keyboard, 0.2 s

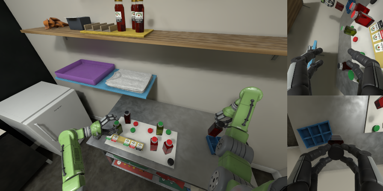R 517 592 413, -8 100 3, -93 -8 35, 24, tips 18 -18 145, 18 22 146, -18 20 145, -18 -15 146. L -185 591 410, 84 22 49, -5 94 -34, 64, tips 19 40 147, 18 -40 146, -18 -40 147, -18 40 147. Base. Camera 833, 0 65 76, 100 0 0

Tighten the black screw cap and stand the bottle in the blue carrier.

R> d21 f29 s4 q7 l2 x15 index 0 0 -1 L> x1
